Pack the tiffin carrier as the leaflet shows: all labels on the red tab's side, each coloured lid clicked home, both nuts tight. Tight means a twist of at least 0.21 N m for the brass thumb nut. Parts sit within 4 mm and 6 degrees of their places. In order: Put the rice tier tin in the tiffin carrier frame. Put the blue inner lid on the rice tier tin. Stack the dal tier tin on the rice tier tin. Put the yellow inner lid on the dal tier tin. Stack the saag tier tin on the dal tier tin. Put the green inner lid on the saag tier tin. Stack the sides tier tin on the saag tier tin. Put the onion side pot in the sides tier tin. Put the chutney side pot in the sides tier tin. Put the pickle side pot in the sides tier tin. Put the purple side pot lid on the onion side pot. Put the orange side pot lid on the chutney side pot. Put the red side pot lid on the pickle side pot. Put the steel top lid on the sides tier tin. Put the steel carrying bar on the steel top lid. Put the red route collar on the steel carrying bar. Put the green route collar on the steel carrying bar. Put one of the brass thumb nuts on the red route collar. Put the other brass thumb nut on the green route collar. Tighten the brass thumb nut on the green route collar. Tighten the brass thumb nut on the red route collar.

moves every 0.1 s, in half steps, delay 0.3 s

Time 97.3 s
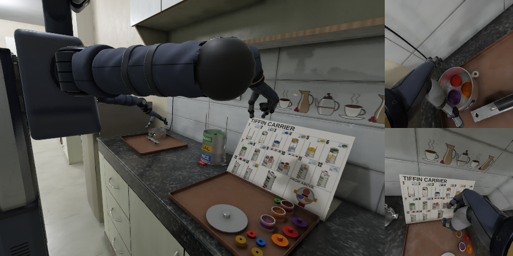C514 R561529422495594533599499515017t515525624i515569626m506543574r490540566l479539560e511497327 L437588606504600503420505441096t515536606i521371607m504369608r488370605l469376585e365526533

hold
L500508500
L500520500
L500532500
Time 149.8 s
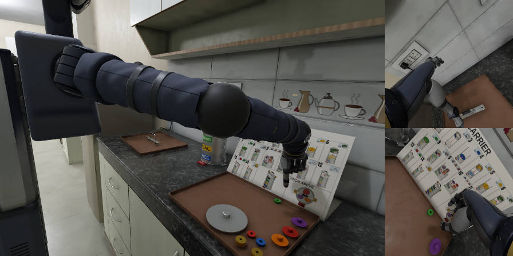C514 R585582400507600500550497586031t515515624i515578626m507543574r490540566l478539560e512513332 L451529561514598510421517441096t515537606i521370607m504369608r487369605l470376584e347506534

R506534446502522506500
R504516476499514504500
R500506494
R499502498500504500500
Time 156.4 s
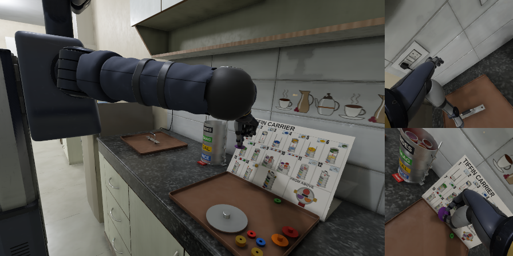C514 R549558436500600499556500583002t516534624i516557626m507545563r490543556l478542550e516506338 L451529561514598510421517441096t515537606i521370607m504369608r487369605l470376584e347506534

R461466596500494500500
R463468598500494500500
R466468599502492499500e501482591
R467472599502492499500
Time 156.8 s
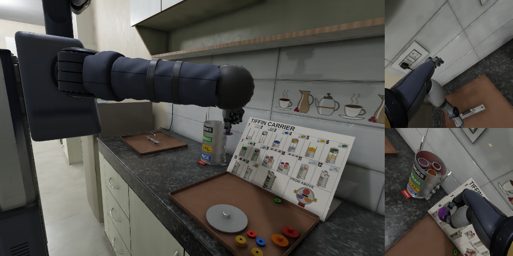C514 R540550456501600500551500586002t516534624i516557626m507545563r490543556l478542550e520504355 L451529561514598510421517441096t515537606i521370607m504369608r487369605l470376584e347506534

R470472600500492500500
R471478602500492500500
R473484603502492499500
R479496593502492499500
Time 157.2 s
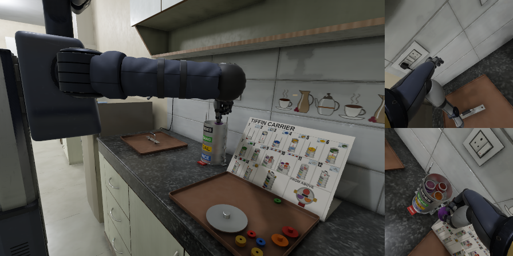C514 R533543477500600500547500588002t516534624i516557626m507545563r490543556l478542550e520501375 L451529561514598510421517441096t515537606i521370607m504369608r487369605l470376584e347506534

R482510578501492498500e471500575
R489534551501494498500e479510550
R496552524502496499500e489522522
R502552506
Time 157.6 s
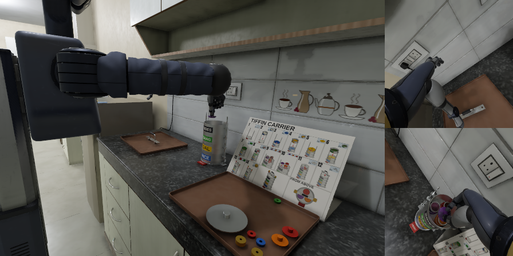C514 R527540499500600500541501591002t516534624i516557626m507545563r490543556l478542550e515500397 L451529561514598510421517441096t515537606i521370607m504369608r487369605l470376584e347506534

R504538499
R502520499
R498510501
hold
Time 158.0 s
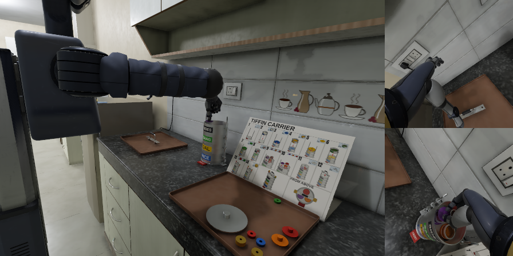C514 R526549506500600500538500592002t516534624i516557626m507545563r490543556l478542550e512503403 L451529561514598510421517441096t515537606i521370607m504369608r487369605l470376584e347506534

hold
hold
hold
Rt501516494
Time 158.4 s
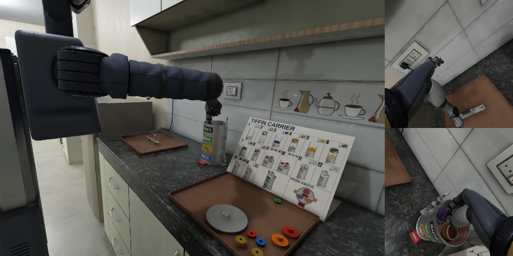C514 R526552506500600500538500592002t516534624i516557626m507545563r490543556l478542550e512505403 L451529561514598510421517441096t515537606i521370607m504369608r487369605l470376584e347506534

R499500498
R501504498
R503508495
R503512495
